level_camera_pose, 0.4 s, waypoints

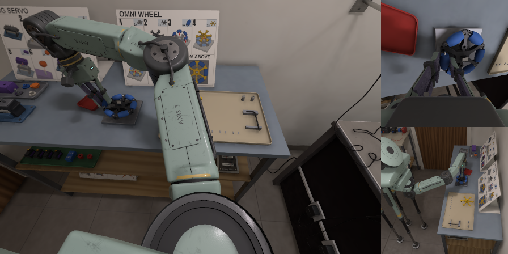R -327 417 460, 22 97 -6, 97 -23 -5, 21. Base. Camera 488, 0 79 62, 100 0 0
R418604365522597494597477495021 B500500500

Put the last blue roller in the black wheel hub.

R418606365522597490597477497013
